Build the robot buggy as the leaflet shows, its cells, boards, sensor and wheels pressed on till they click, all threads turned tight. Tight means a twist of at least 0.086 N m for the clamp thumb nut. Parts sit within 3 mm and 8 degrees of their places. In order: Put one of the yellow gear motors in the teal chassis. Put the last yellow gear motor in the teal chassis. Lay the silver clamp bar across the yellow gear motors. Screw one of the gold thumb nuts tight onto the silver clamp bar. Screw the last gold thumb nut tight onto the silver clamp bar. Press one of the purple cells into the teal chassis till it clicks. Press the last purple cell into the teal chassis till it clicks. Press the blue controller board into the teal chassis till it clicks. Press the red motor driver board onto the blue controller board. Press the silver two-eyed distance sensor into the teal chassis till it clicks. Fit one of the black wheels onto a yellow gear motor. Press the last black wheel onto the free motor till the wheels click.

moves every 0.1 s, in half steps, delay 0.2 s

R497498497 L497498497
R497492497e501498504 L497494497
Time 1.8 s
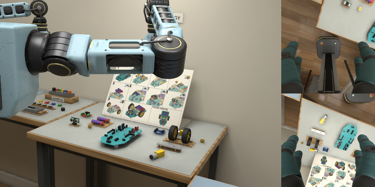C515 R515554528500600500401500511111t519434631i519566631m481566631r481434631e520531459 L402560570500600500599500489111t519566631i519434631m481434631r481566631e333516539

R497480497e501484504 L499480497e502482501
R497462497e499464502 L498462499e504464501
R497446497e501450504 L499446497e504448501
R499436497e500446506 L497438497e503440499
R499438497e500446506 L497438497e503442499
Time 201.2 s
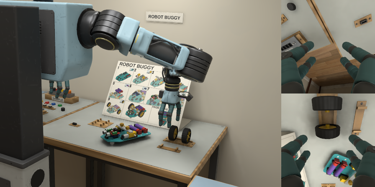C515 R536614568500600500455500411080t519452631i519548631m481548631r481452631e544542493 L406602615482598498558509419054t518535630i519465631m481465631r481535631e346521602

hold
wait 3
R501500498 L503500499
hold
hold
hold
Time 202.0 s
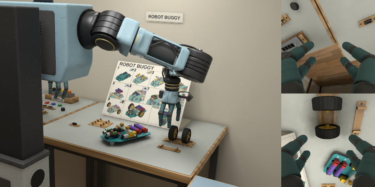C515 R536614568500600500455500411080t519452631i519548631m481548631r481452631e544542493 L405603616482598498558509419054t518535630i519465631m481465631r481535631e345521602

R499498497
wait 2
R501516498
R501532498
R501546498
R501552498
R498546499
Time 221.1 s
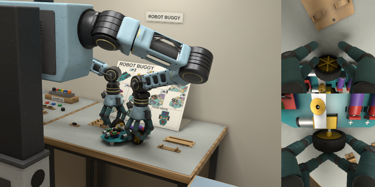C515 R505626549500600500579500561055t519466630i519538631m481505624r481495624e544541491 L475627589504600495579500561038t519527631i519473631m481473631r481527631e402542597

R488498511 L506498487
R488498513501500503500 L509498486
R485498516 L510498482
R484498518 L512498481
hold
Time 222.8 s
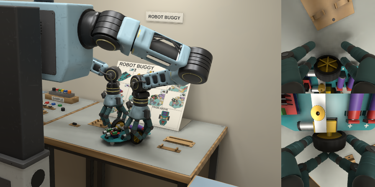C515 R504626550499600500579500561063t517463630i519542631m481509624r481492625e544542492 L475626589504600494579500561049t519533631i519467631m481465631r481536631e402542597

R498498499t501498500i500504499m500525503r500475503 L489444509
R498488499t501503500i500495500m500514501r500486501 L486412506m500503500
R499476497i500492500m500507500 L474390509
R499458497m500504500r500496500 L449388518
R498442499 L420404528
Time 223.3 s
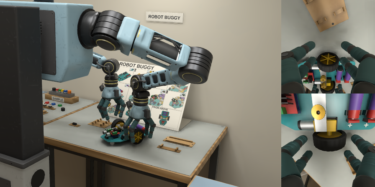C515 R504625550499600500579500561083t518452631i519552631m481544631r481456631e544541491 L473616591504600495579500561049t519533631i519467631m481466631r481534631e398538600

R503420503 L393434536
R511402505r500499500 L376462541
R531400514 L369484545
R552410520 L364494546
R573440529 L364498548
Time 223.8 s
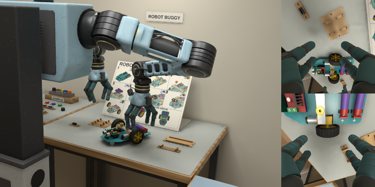C515 R506610551500600500579500561078t518452631i519547631m481546631r481454631e546536489 L455601598505600495579499561049t519533631i519467631m481467631r481533631e380528607

R582470534 L364500548
R573498529 L364500548e382484470
R556512522 L364502546e384480462
R534512513e501500504 L371502544
Re500498506 L383506539
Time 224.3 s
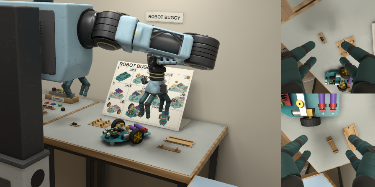C515 R520601556499600500579501561078t518452631i519547631m481546631r481453631e547531486 L427600608505600494579500561049t519533631i519467631m481467631r481533631e353526604

L402510533
L426516523
L456514514
L479508506
hold
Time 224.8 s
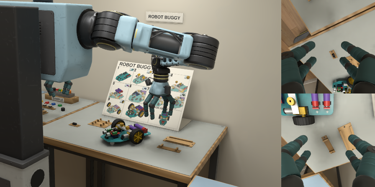C515 R523603558500600500579500561078t518452631i519547631m481546631r481453631e547531487 L406602616505600494579500561049t519533631i519467631m481467631r481533631e336523596

hold
hold
hold
hold
hold
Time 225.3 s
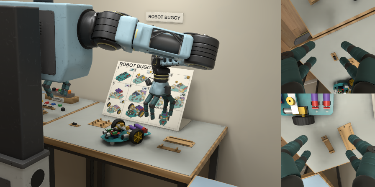C515 R523603558500600500579500561078t518452631i519547631m481546631r481453631e547531487 L405603617504600494579500561049t519533631i519467631m481467631r481533631e334523595

R501500498 L501498498
hold
hold
R499500497
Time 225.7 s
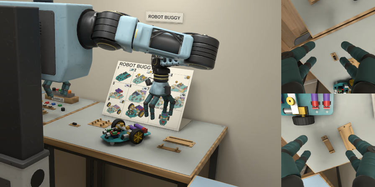C515 R523603558500600500579500561078t518452631i519547631m481546631r481453631e547531487 L405603617504600494579500561049t519533631i519467631m481467631r481533631e334523595

done
